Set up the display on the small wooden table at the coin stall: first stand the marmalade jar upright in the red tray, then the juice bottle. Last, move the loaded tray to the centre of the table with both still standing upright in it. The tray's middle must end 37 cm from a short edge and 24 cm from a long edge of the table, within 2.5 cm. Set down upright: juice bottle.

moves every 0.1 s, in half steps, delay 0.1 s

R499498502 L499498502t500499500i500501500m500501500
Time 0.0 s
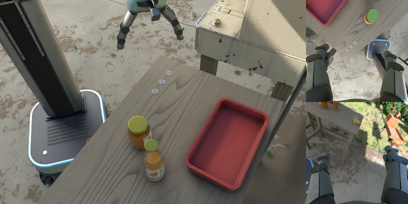C553 R324650337577545454472460413126t500425646i512574647m488574647e253593432 L494616382500600500403500477126t500575645i512426647m488426647e506542460

L499500502t500497501i500502501m500502501e497524505
L497504501t500491503i500507502m500507502e491560504
L489520491494498499500t500495500i500505500m500505500
L481544482487494495500
L472566472477490491500t500500498i500502499m500502499
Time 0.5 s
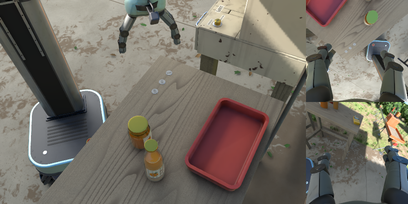C553 R324650337577545454472460413126t500425646i512574647m488574647e253593432 L493619381500600497403500476119t500568647i512432648m488432648e504553461

L465582465472486488500t500498499i500503499m500503499
L462590462468484488500i500504500m500504500
L461590461468484488500t500496500i500504500m500504500
L462590462469486486500t500496500i500504500m500504500
L464586463469486486500t500496500i500504500m500504500
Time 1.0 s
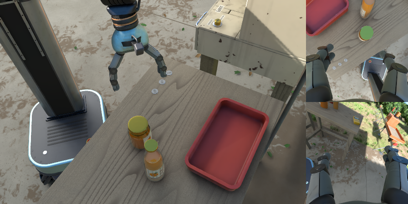C553 R324650337577545454472460413126t500425646i512574647m488574647e253593432 L484642370512595473407501463111t500565646i512437647m488437647e487588465

L467576469472488488500t500492500i500504500m500504500
L471566474476490490500t500498500i500504500m500504500
L481546482483492493500t500498500i500504500m500504500
L487530490489496496500t500499500i500504500m500504500
L493516496494498499500t500498500
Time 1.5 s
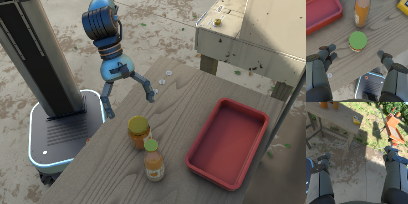C553 R324650337577545454472460413126t500425646i512574647m488574647e253593432 L477658362523587456411501455100t500560646i512443647m488443647e457610467

Lt500497500
Lt500497500i500503500m500503500
Lt500491501i500508501m500508501
Lt500499500i500502500m500502500
Li500498500m500498500
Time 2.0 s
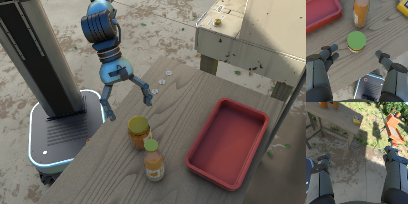C553 R324650337577545454472460413126t500425646i512574647m488574647e253593432 L476660362523586454411500454087t500553646i512448647m488448647e454611468

hold
L502498504
hold
hold
L500500500t500499500
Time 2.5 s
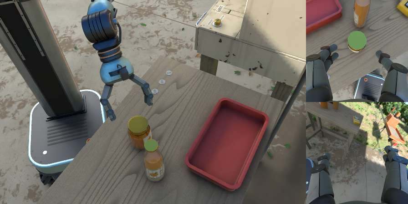C553 R324650337577545454472460413126t500425646i512574647m488574647e253593432 L477660362523586454411500454093t500556646i512445647m488445647e455610468

L502506497t500497500i500501500m500501500
L504516493t500491500i500505500m500505500
L509534484t500496500i500504500m500504500
L513550478i500504500m500504500
L515556474t500500499i500504500m500504500
